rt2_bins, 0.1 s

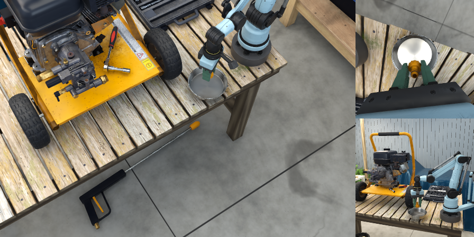R 140 214 98, 0 0 -100, 28 96 0, 33. Camera 100 1165 1459, 7 -48 -88, -98 -21 3

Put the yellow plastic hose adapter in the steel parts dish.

0 128 128 123 128 128 128 254
